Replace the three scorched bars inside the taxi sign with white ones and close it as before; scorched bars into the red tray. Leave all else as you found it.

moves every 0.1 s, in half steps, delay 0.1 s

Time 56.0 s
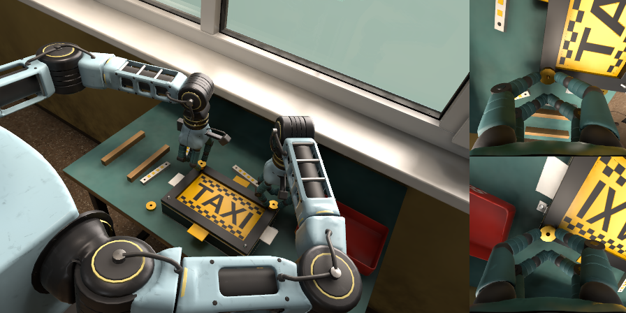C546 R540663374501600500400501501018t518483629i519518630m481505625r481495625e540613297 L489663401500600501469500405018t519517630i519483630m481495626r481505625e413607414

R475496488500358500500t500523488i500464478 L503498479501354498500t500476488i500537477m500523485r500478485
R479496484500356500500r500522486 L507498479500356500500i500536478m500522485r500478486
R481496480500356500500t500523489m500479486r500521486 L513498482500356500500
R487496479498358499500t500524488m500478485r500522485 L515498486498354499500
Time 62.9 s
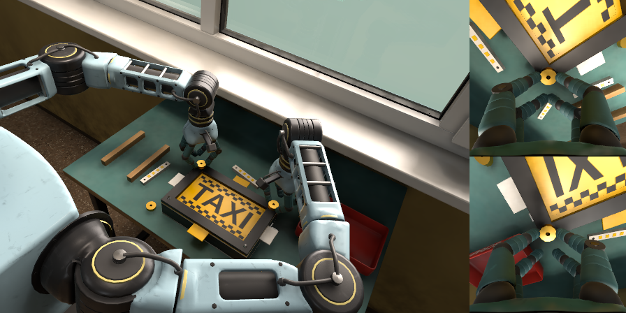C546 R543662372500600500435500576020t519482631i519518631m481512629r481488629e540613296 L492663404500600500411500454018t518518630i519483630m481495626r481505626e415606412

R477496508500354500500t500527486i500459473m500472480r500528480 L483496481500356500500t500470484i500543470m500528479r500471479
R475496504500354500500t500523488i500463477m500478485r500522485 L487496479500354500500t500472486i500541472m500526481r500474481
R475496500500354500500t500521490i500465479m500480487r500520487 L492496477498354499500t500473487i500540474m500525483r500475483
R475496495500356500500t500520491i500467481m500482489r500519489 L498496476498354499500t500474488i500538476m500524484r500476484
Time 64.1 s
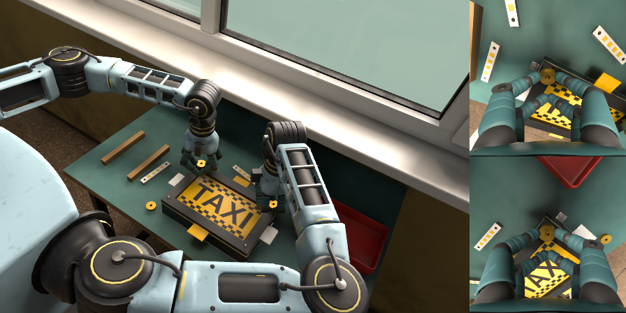C546 R535662368500600500521500402018t519482630i519517631m481505626r481495626e540611292 L494662395499600500600501499018t519517630i519482631m481495627r481505626e418607410

R511496481500356500500 L518498508501356498500t500484494i500528487m500513493r500487493e516510484
R513496485500354500500t499518492i500469484m500484491 L515498513501356498500t500485494i500526488m500511494r500489494
R516496488500354500500r500516490 L513498517501356498500t500486495i500524489m500510495r500490495
R518496492500354500500 L508498518503354499500t500487496i500523490m500508496r500492496
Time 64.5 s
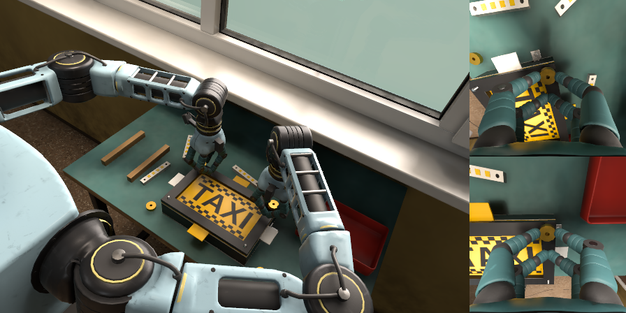C546 R538662365500600500589500455018t519482630i519517631m481505626r481495626e540611289 L497662397500600500565501576019t519517630i519482631m481495627r481506627e421608407

R518496496500354500500 L504496521503354499500t500488496i500522490
R520496502500354500500 L499498522501354498500t500488496i500521491m500507497r500493497
R517496507500354500500 L493498521501356498500t500489496i500519492m500505497r500495497
R515496511500354500500e502494517 L488498521500356500500t500490497i500518493m500504498r500496498
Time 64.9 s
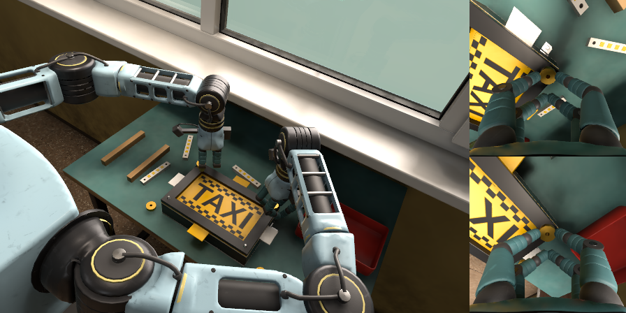C546 R542662365500600500592500540018t518482630i519517631m481505626r481495626e540610288 L498662401500600500482500598019t519518631i519482631m481494627r481506627e422608407

R513496514500354500500 L483498518500356500500i500517493
R509496517500362500500 L482498515500362500500m500503499r500496499
R505496512500404500500 L485498510501404498500t500490497i500516494r500497499
R500496504500450500500 L491498504500450500500t500491497
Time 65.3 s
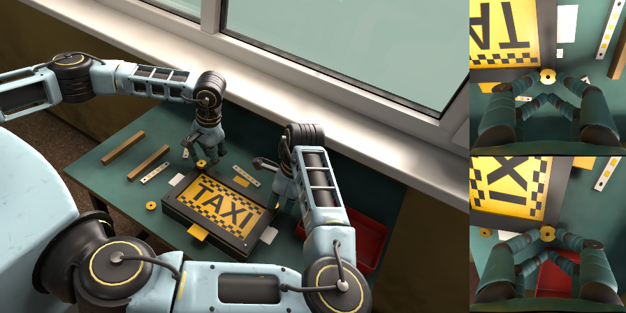C546 R544662368500600500530500595018t518482630i519517631m481505626r481495626e540610291 L496662404500600500414500551020t519518631i519482631m481494627r481507627e420609408

Li500515494m500502499r500498499
Lt500492497i500514495
Lm500501499r500499499
Rt500514495i500475489m500487493r500513493 Lt500494498i500510496
R499496497500504500500t500505499i500491497m500496498r500504498 L498498499501502498500t500498500i500504499m500501500r500499500
R499496497500506500500t500499500i500501500m500501500r500499500 L498496499501506498500t500501500i500499500m500499500r500501500
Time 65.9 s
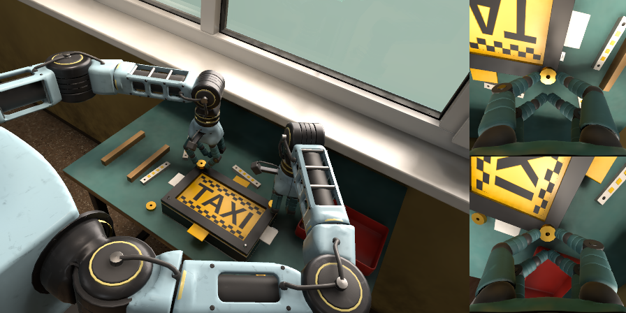C546 R544662369500600500517500599019t518482630i519518631m481506626r481495626e540610292 L496662404500600500408500540020t519519631i519482631m481493627r481507627e419609409

R498496496500512500500t500497500i500503500m500503500r500497500 L498496499500510500500t500503500i500497500m500497500r500503500
R497496494500524500500t500495500i500504500m500505500r500495500 L499496497500522500500t500505500i500495500m500495501r500505501
R494496490500562500500t500492500i500506499m500513502r500487502 L506498494500560500500t500507500i500492500m500487502r500513502
R490496485500602500500t500496501i500505500m500514504r500486504 L510498487500602500500t500504500i500495500m500486503r500514503
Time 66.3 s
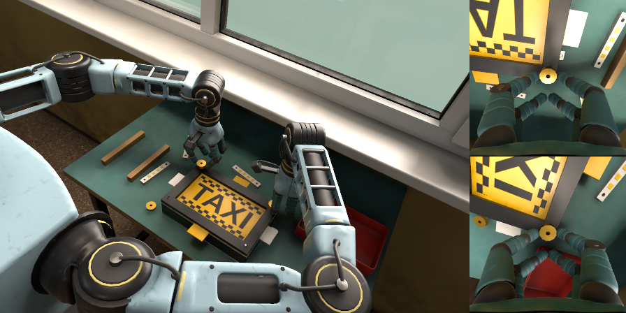C546 R544662368500600500524500597026t518479630i519521631m481509627r481492627e540610291 L496662404500600500411500545027t519522631i519479631m481491628r481510628e419609409

R485498482500632500500i500503500m500512503r500488503 L510498483500632500500t500501500m500488502r500512502
R481498485500642500500m500508502r500492502 L507498479500642500500
R477498487500644500500r500495501 L504498477500644500500m500496501r500504501
R474498492498646499500e500496496 L499500477500644500500
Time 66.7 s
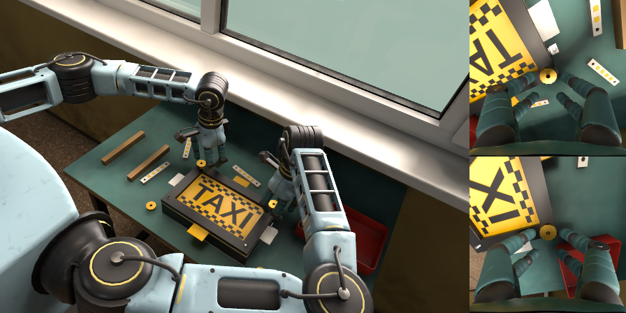C546 R543662366500600501581500559034t518475631i519525631m481523630r481478630e540610289 L498662401500600500461500592035t519526631i519474631m481477630r481523630e421608407

R474498497500646500500 L494500478500646500500
R476498502500646500500 L490498478500646500500
R477498508500646500500 L486498480500646500500
R477498512500644500500 L481498485500644500500
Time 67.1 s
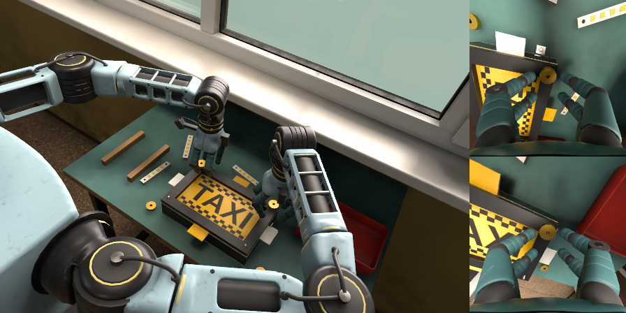C546 R539662365500600500597500475034t518475631i519525631m481525631r481475631e540610288 L498662398500600500546500589035t519525631i519474631m481475631r481525631e421608407

R479498516500644500500 L477498487500644500500
R485500519500646500500 L475498491500644500500
R491498520500646500500 L474498497500644500500
R494498522501646498500e500500525 L474500501500646500500
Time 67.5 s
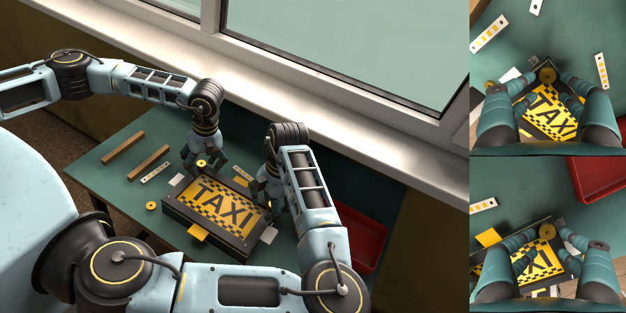C546 R536662367500600500542500409034t518475631i519525631m481525631r481475631e540611291 L495662395500600500598500521035t519525631i519474631m481475631r481525631e419607409

R500498521501646498500e500498525 L475500507499646502500
R504498521500646500500e500496525 L478500510499644502500
R510498519500646500500e499500522 L481498517500644500500
R513498517500644500500 L485498519500644500500
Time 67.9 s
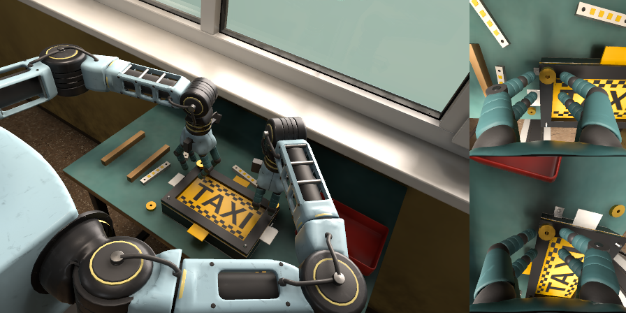C546 R536662371500600500456500410034t518475631i519525631m481525631r481475631e540611295 L491662396500600500578500437035t519525631i519474631m481475631r481525631e416607412

R516498512501644498500 L490498522500646500500
R518500508501646498500 L494498522500646500500
R520500502500646500500 L500498521500644500500
R520498497500646500500 L504500521500644500500
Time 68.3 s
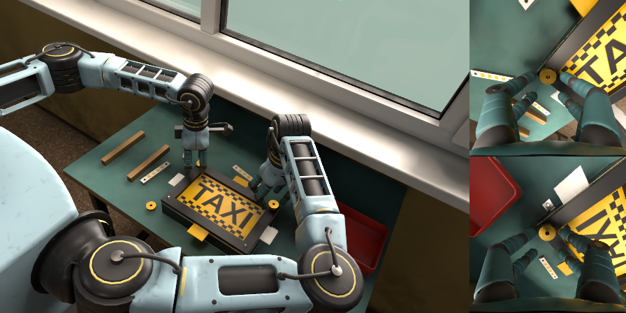C546 R539662374500600500403500477034t518475631i519525631m481525631r481475631e540612297 L489662400500600500501500400035t519525631i519474631m481475631r481525631e414606413

R519498490500644500500 L508500518500644500500
R519500488500644500500 L512502516500646500500
R514502483500646500500 L516502512500646500500
R510502483500638500500 L518502508500638500500
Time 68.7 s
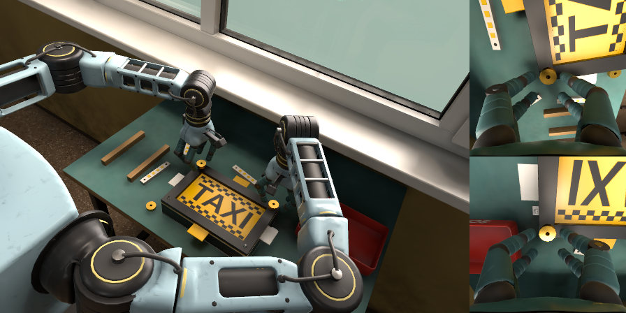C546 R543662373500600500421500561034t518475631i519525631m481525631r481475631e540612296 L491662403500600500424500435035t519525631i519474631m481475631r481525631e414606413

R505502487498596499500 L511500504500596500500
R502500492500550500500 L503500502
hold
hold
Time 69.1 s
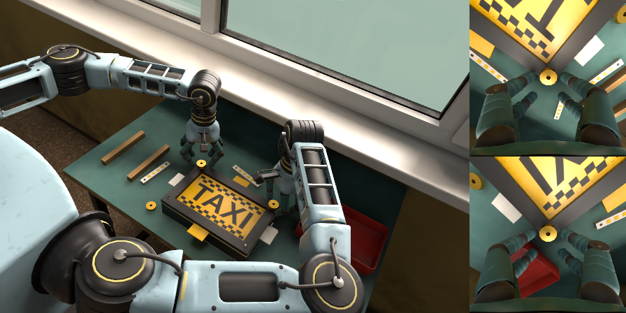C546 R544662371500600500473500596034t518475631i519525631m481525631r481475631e540613294 L493662404500600500400500493035t519525631i519474631m481475631r481525631e417606411

hold
R497498501498496499500t500505500i500495500m500496500r500504500 Lt500495500i500505500m500505500r500495500
R497498501498494499500 L498498499501496498500
R496498502498488499500t500505500i500495500m500496500r500504500 L496498500501490498500t500495500i500505500m500505500r500495500
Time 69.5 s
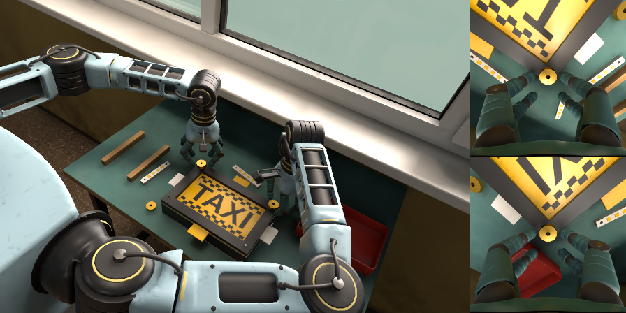C546 R544662371500600500474500596032t518476631i519525631m481524631r481476631e540613294 L493662404500600500400500494033t519524631i519475631m481476631r481524631e417606411

R495498501501478498500t500505500i500495500m500496500r500504500 L494498499500478500500t500495500i500505500m500505500r500495500
R492498507500440500500i500495500m500496500r500504500e500494512 L487498495500440500500t500496499i500506499m500505499r500495499
R489498512500398500500t501500500i500499500m500496500r500504500e500494516 L482498492500398500500t500485494i500523490m500523490r500478490
R484498516500368500500t500514494i500478491m500481492r500520492e500494521 L479498488500368500500t500474487i500537478m500536479r500465479
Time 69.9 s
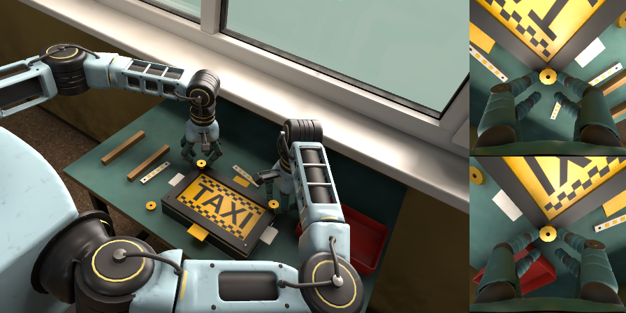C546 R544662371500600500459500591022t518481631i519520632m481519631r481481631e540613295 L493662404500600500402500480022t519520631i519481631m481482631r481518631e416606412

R480498514500358500500t500527486i500461476m500465478r500536478 L480498486500358500500t500473486i500539475m500533478r500467478
R478498510500354500500t500530483i500458471m500464475r500536474 L483498481500354500500i500538477m500523485r500476485
R475496507500354500500t500526487i500463477m500478486r500522486 L487498479500354500500t500476489i500536479m500521487r500479487
R475496504500354500500t499523489i500466480m500482489r500518489 L492498477498354499500t500477490i500534481m500520488r500480489
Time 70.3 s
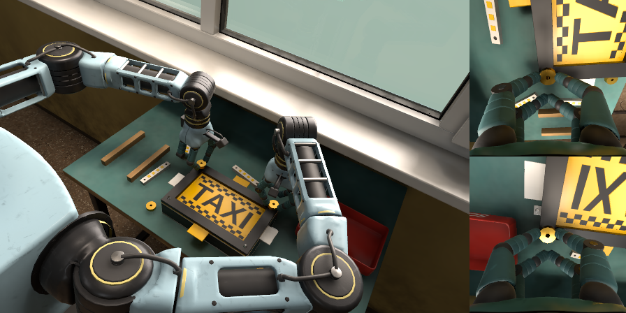C546 R541663373500600500405500532018t519483630i519517631m481505625r481495625e540612297 L490663402500600501448500414018t518517630i519483630m481495626r481505626e414607413

R473496499500354500500t499521490i500467482m500483490r500517490 L497498477499356497500t500478490i500533482m500519489r500481489
R474496492500354500500t499520491i500469483m500484491r500516491 L502498476501356498500t501479491i500532483m500517490r500483490
R475496488500354500500m500485491r500515491 L507498479500354500500t501481492i500530485m500516491r500484491
R479496484499354502500i500470484m500486492 L511498481498354499500t500482493i500528486m500514492r500486492
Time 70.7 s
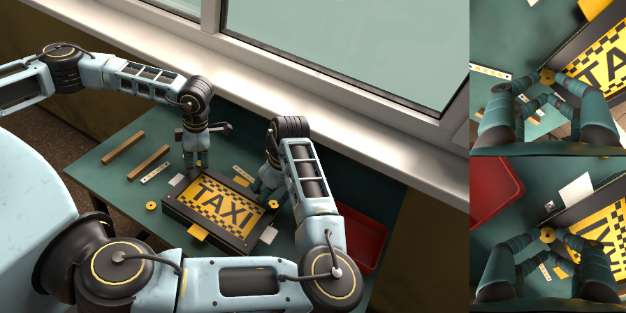C546 R538663373501600500415500447018t519483630i519517631m481505626r481495626e540612297 L489663398500600501533501406018t518517630i519482631m481495627r481505626e414607413

R483496481499354502500t500520491r500514491e502490485 L515498486499354497500t500483493i500527487m500513493r500487493
R487496479499354502500 L518498489501354498500t500484494i500526488m500512494r500488494
R491496476500354500500 L520498493501356498500i500525488m500511494r500489494
R498496476500354500500 L520498497500356500500t500485494i500525489
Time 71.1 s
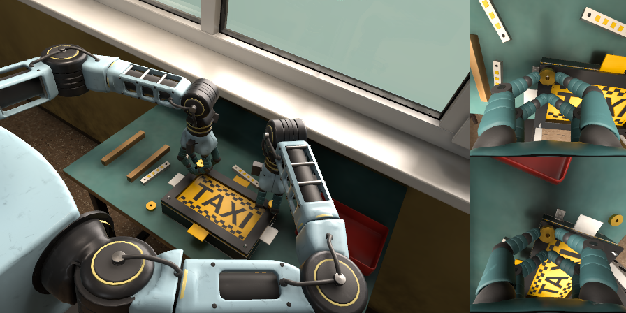C546 R536662370500600500488500401018t519483630i519518631m481505626r481495626e540611294 L492662395500600500594500466019t518517630i519482631m481495627r481505627e417607411

R502496476500354500500 L519496504501356498500t500485495i500524490m500510495r500490495
R507496479499354502500 L518496508501354498500t500486495
R511496481499354502500 L516498512501354498500i500523490m500509495r500491495e516508484
R513496485500354500500 L512498516501354498500t500487496i500522491m500508496r500492496e512512486
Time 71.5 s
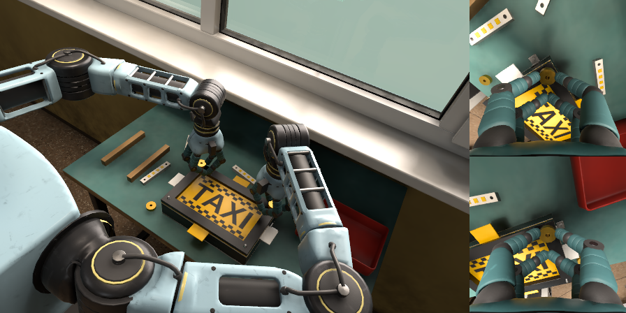C546 R537662367500600500570500428018t520483630i519518631m481505626r481495626e540611290 L496662396500600500586500551019t518517630i519482631m481494627r481506627e420607408

R516496488500354500500 L508498518501356498500t500488496i500521492m500507497r500494497e510508490
R517496494498354499500i501470484 L503498520501356498500t500489496i500520492m500505497r500495497
R519496499498354499500t499519492i501470484r500514492 L497498521501356498500t500490496i499518493m500504498r500497498
R519496504500354500500i502469484 L493498521500354500500t500491497i499516494m500502499r500498499
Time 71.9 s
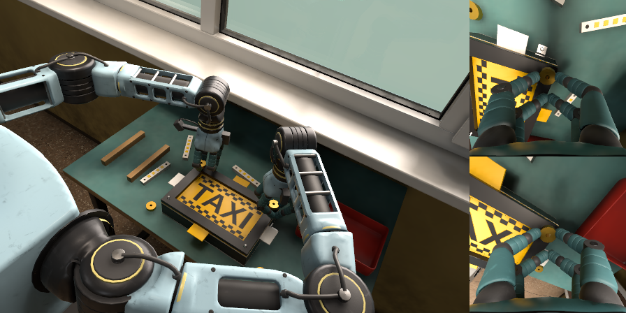C546 R540662365500600500600500509018t520483630i519518631m481505626r481495626e540610288 L498662399500600500515500599019t518517631i519481631m481494627r481506627e422608407

R517496507500354500500i502469484 L488498521500354500500t500492497
R514496512500356500500i502469484e501496519 L486498517500354500500t500490497i499517494m500503499r500496499
R510496515500364500500i502469484e501494519 L483498513501364498500i499518493m500504498
R507496511500404500500i502470484 L486498508501404498500i499518493m500505498r500495498
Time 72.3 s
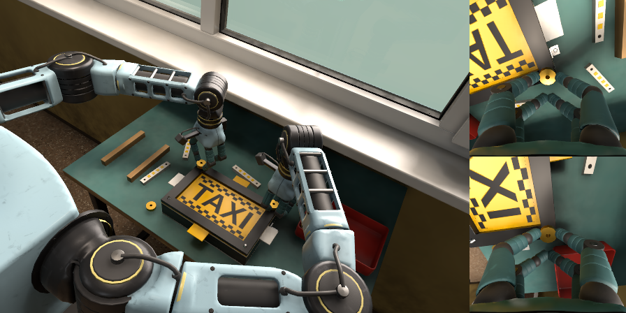C546 R543662367500600500556500583018t519483630i519518631m481505626r481495626e540610290 L497662403500600500433500574020t518518631i519482631m481494627r481507627e420609408

R504496505500450500500i502470484 Li499517493m500504498r500496498
Rt499518492i502470484 L496498500500484500500t501490497i499515494m500503499r500498499
Ri502470484r500513492 Lt501491497i499514495m500501499r500499499
Ri502470484 Li499513496m500501500r500499500
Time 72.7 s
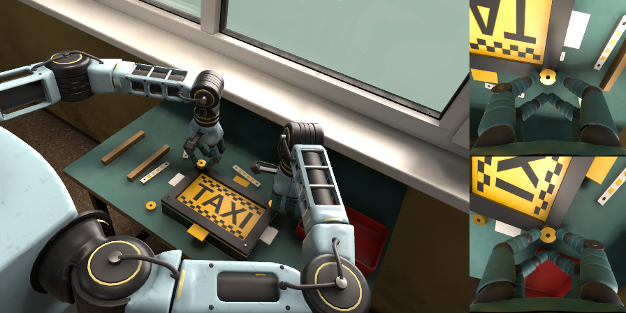C546 R544662369500600500517500599018t519483630i519518631m481505626r481495626e540610292 L495662404500600501408500540020t518518631i519482631m481494627r481507627e419609409

Rt500514494i502476489m500490494r500510494 L498498499t500494498i499510497m500501500r500499500
Rt500505498i501492497m500496498r500504498 L498498499500502500500t500498500i500503499m500501500
R501496498500506500500t500499500i500501500m500501500r500499500 L498498499500506500500t500501500i500499500m500499500r500501500
R500494496500512500500t500497500i500503500m500503500r500497500 L498496499500512500500t500503500i500497500m500497500r500503500
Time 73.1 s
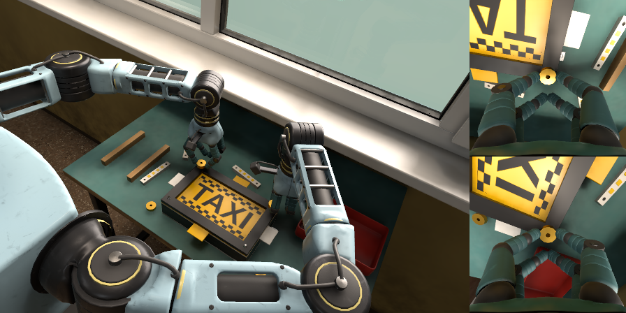C546 R544662369500600500517500599020t519482630i519519631m481506626r481494626e540610292 L496662404500600500408500540022t519519631i519481631m481493628r481507628e419609409

R499494495500524500500t500495500i500504500m500505500r500496500 L501496498500522500500t500505500i500495500m500495500r500505500
R494494490500562500500t500493500i500506500m500512503r500488503 L506496494500560500500t500508500i500492500m500487502r500513502
R490498485498604499500t500495501m500514504r500486504 L510498487500602500500t500504500i500496500m500486503r500513503
R485498482499632497500t500498501i500502500m500512504r500487504 L510500483500632500500m500488503r500511503
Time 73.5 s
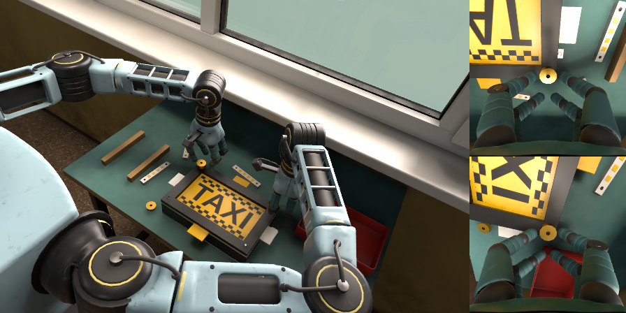C546 R544662368500600500539500592032t519476630i519524631m481514627r481486628e540610291 L497662404500600500420500560034t519526631i519475631m481485629r481515629e420609409

R482498483501642498500m500508503 L509500480500642500500r500507502
R477498487501644498500r500495501 L504500477500644500500m500496501
R475498491500646500500m500503501 L499498477500644500500r500503500
R474498497500646500500e500500500 L494498478500644500500
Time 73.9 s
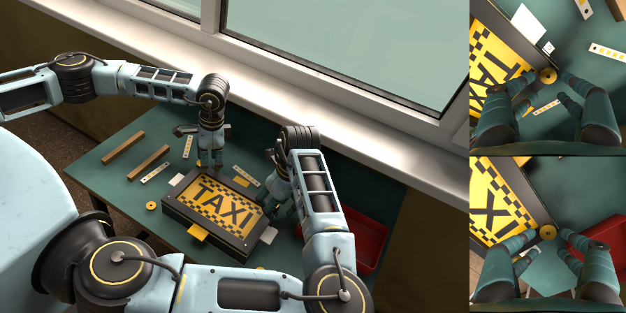C546 R541662365501600500595499531034t519475631i519526631m481524631r481476631e540610288 L498662400500600500493500600035t519526631i519474631m481476631r481524631e422608407

R476498502500646500500e501496503 L490498478500646500500
R477498508501646498500 L484498479500646500500
R477498512500646500500 L481498485500646500500
R479498516500646500500 L479498488500644500500
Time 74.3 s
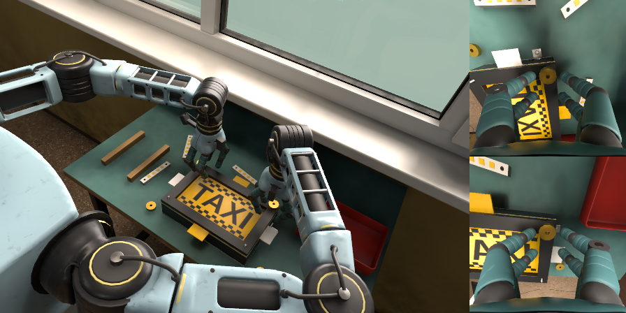C546 R537662365500600500584500445034t519475631i519526631m481525631r481475631e540610289 L497662396500600500573500569035t519526631i519474631m481475631r481525631e421608407

R485498519500646500500 L477500492500644500500
R491500520501646498500 L474500497500644500500
R494500522501646498500 L474498501500646500500
R499498522501644498500 L475498507500646500500
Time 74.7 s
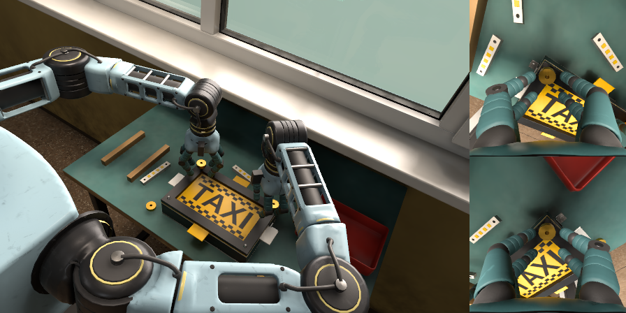C546 R535662369500600500510500401034t519475631i519526631m481525631r481475631e540611292 L493662395500600500599500488035t519526631i519474631m481475631r481526631e418607410

R504498521501644498500e500496521 L478498510500646500500
R510498519500646500500e499500522 L481500517499644502500
R513498517501646498500e499498518 L485498519499644502500
R516498512500646500500 L488498521500644500500
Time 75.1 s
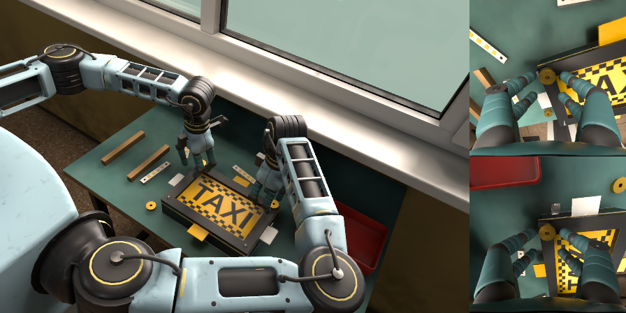C546 R537662373500600500429500429034t519475631i519526631m481525631r481475631e540611296 L490662397500600500553500415035t519526631i519474631m481475631r481526631e415607413

R518498508501644498500 L493498521500644500500
R520498502501646498500 L499500522500646500500
R520498497501646498500 L504500521500646500500
R519500490500646500500 L510500519500646500500
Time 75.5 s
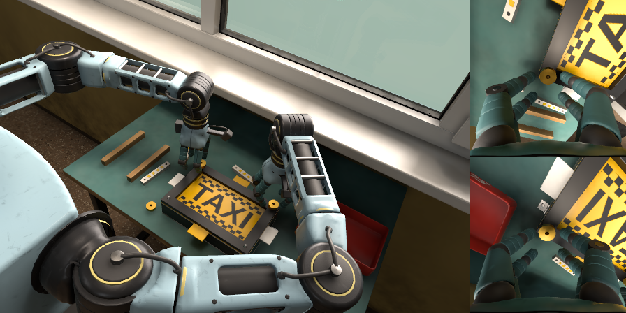C546 R540662374500600500400500510034t519475631i519526631m481525631r481475631e540612298 L489662401500600500468500405035t519526631i519474631m481475631r481526631e413606414

R519502488500644500500 L513500517500644500500
R514502483500644500500 L516502512500644500500
R510502483501638498500 L517502507500638500500
R505500487501596498500 L511502504501596498500
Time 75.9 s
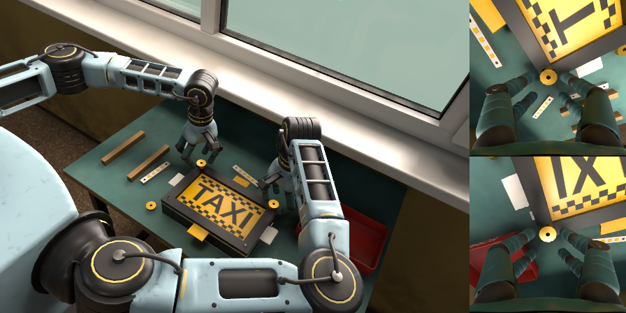C546 R544662372500600500444500583034t519475631i519526631m481525631r481475631e540613296 L492662404500600500407500464035t519526631i519474631m481475631r481526631e415606412

R502498492500550500500 L504500500501550498500
hold
hold
hold
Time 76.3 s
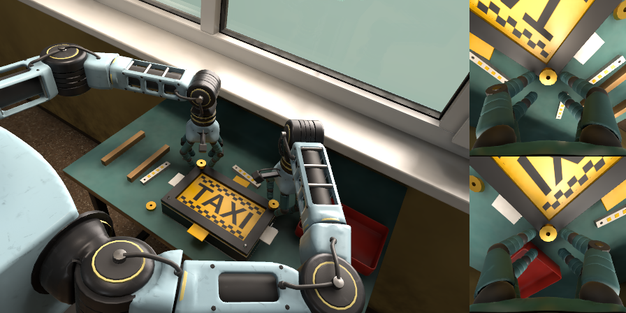C546 R544662371500600500474500596034t519475631i519526631m481525631r481475631e540613294 L493662404500600500400500495035t519526631i519474631m481475631r481526631e417606411

R497500501500496500500t500505500i500495500m500495500r500504501 L497498501500498500500t500494500i500505500m500506500r500495500
R497500501500494500500 L497498501500494500500
R497498501501490498500t500505500i500495500m500495500r500504500 L496498500500488500500t500494500i500505500m500506500
R496498502501478498500t500505500i500495500m500495500r500506500 L494498499500478500500t500495500i500506500m500505500r500495500
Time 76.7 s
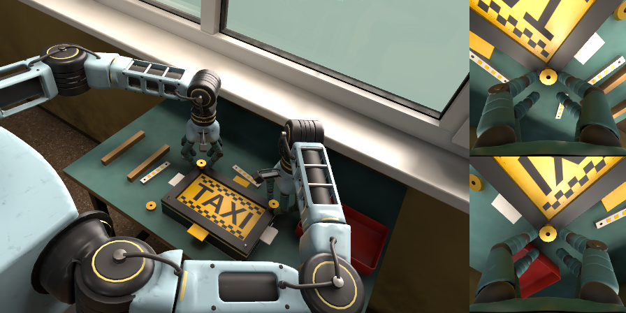C546 R544662371500600500471500596026t519479631i519522631m481521631r481478631e540613294 L494662405500600500400500494026t519521631i519478631m481480631r481522631e417606411

R492498507500438500500t500501500i500498500m500498500r500502500e500494512 L486498497500440500500t500499500r500495500
R488498514500396500500t500515494i500476490m500477490r500523490e500492516 L481500494500398500500t500496498i500505498m500505498r500496499
R484498516500368500500t500528485i500459475m500461475r500539475 L479500488500368500500t500487494i500518492m500518492r500484493
R480498514500358500500t500530482i500457469m500461471r500539471 L480500486500358500500t500479490i500529485m500527485r500474486
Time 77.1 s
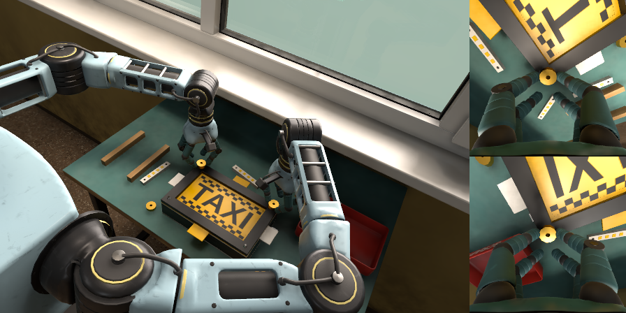C546 R543662372500600500435500576019t519482630i519518631m481508627r481492627e540612295 L492662404500600500411500454022t519519631i519481631m481485630r481517630e415606412

R476496509500356500500t500525486i500462475m500476483r500524483 L483498481500356500500t500477489i500533481m500527483r500473484
R474496506500354500500t500522489i500465479m500480487r500520487 L487498479500354500500t500477489i500533481m500520487r500480488
R474496501500354500500t499521490i500467481m500482488r500519488 L492496477500354500500m500518489r500481489
R473496494500354500500i500468482m500482489r500518489 L497496477501354498500t500478490
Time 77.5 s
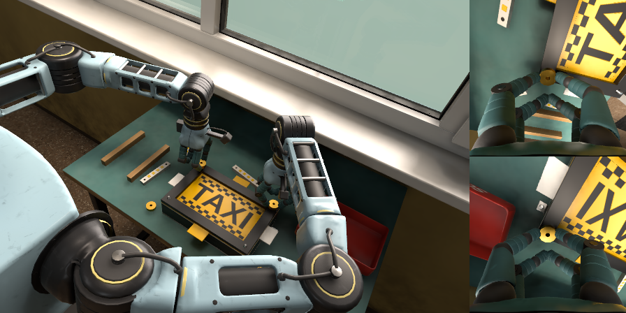C546 R540662374500600500400500498018t519483630i519517630m481505626r481495626e540612297 L489663401500600500479500402019t519518630i519483630m481496625r481507626e413606414

R475496491500356500500 L501498478501354498500
R477496487500356500500t500520490m500483489 L507498479501354498500
R480496482498354499500t500520491i500469483 L511496481498354499500i500532482r500482489
R484496479498354499500e502490485 L515496486498354499500
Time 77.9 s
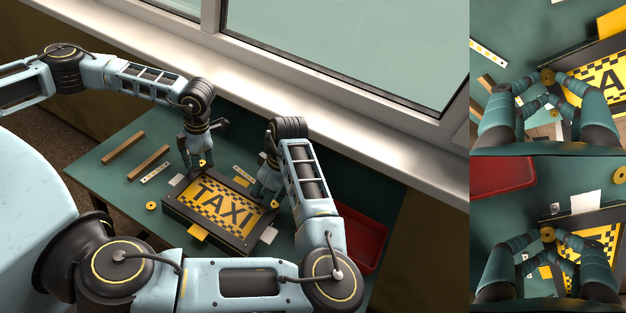C546 R537662372500600500438500422018t518483630i519518630m481505626r481495626e540612296 L490663397500600501562501422019t519517630i519483630m481496626r481506626e415607413

R491496476500354500500 L518496489501354498500t500479491i500531483m500517490r500483490e519510483
R493496475500354500500 L520498493501356498500
R499496477500354500500 L520498497501356498500
R504496477500354500500 L520496502501354498500
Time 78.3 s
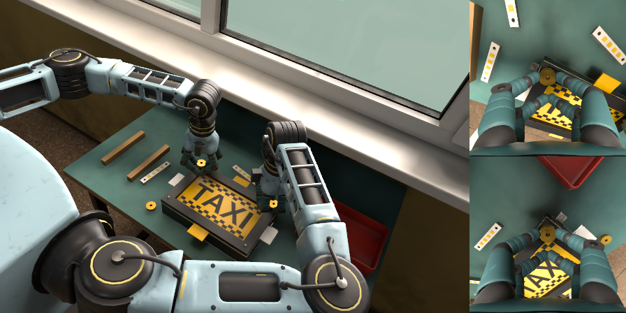C546 R536662369500600500522500402018t519483630i519518630m481505626r481495626e540611292 L494662395500600500600500498019t519517630i519482630m481496626r481506626e418608410

R509496480499356502500 L518496508501354498500t500481492i500531484m500516491r500484491
R513496482498354499500 L515496513501354498500
R517496487498354499500 L512496516501356498500
R518496492500354500500 L508496518501356498500i500530484m500515491r500485491
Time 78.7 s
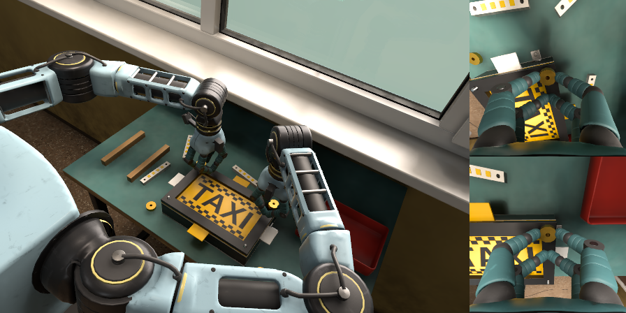C546 R538662366500600500589500455018t519483630i519518630m481505626r481495626e540610289 L497662397500600500564500577019t519517630i519482631m481496626r481507626e421608408

R518496496500354500500 L504498521500356500500t500482492
R519496499500354500500 L499498522500354500500i500529485r500485492
R518496505500354500500e501494510 L493496521500354500500t500482493
R516496512500354500500e502490517 L488496521502354501500
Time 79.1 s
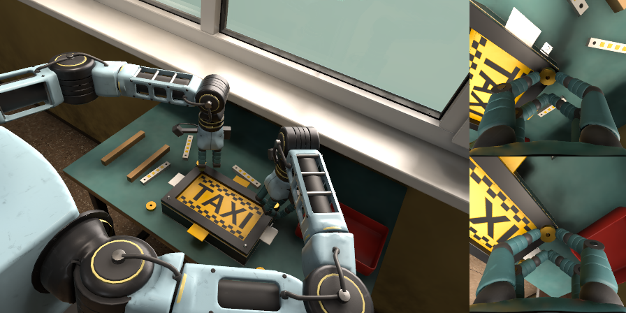C546 R542662365500600500591500541018t518483630i519518631m481505626r481495626e540610288 L498662401500600500482500598019t519517630i519482631m481496626r481507626e422608407

R513496514500354500500m500483490r500517490e501494519 L485496519502356501500
R509496517500364500500 L482496515500364500500
R505496512500404500500 L486498508501404498500t500482493m500513492r500486492
L491498504i500528486r500487493
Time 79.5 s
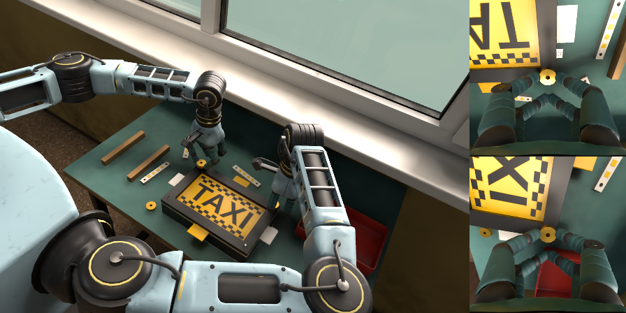C546 R544662368500600500530500596018t518483630i519518630m481505626r481494626e540609291 L496662404500600500414500551019t519518630i519482630m481496626r481507626e420609408

R500496500500484500500 L496496500500484500500t500483493i500527486m500512493
Li499527487
Li499526487
Rt500515494i500476488m500488493r500513493 Lt500487495i500520491m500509495r500491495
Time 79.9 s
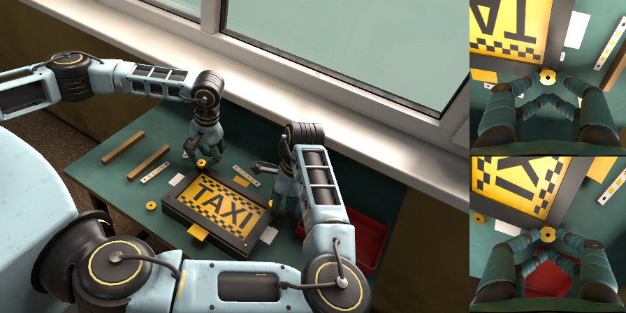C546 R544662369500600500517500599018t518483630i519518630m481505626r481494626e540610292 L495662404500600500408500540019t519518630i519482630m481496626r481507626e419609409

R498494499500502500500t500505498i500491497m500496498r500504498 L498496499500502500500t500496499i500507498m500503499r500497499
R499494497500506500500t500499500i500501500m500501500r500499500 L498494499500506500500t500501500i500499500m500499500r500501500
R499492497500512500500t500497500i500503500m500503500r500497500 L498494499500510500500t500503500i500497500m500497500r500503500
R498492496500524500500t500495500i500505500m500504500r500495500 L501494498500522500500t500504500i500495500m500495500r500504500
R493494489500562500500t500493501i500506500m500513503r500488503 L506496494500560500500t500507500i500493500m500486503r500511502
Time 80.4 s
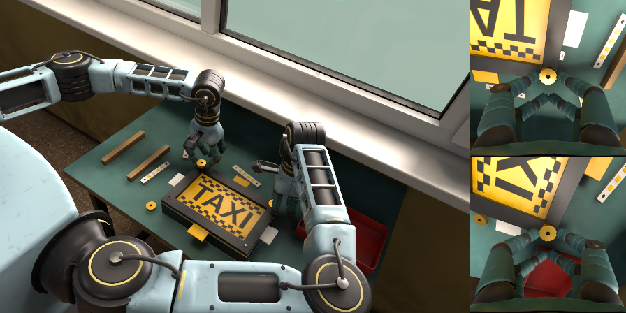C546 R545662368500600500521500598024t518480630i519521631m481508626r481492626e540609292 L496662404500600500410500543025t519521631i519480631m481494626r481509627e419609409

R488498484498602499500t500495501i500504500m500514504r500486504 L509498489500602500500t500505500i500495500m500485503r500513503
R485500482499630497500m500513504r500488504 L510498483500632500500t500502500m500487503r500511503
R481498485501642498500m500508502r500492502 L507498479500642500500m500491502r500508502
R477498487501644498500m500505501 L504498477500644500500
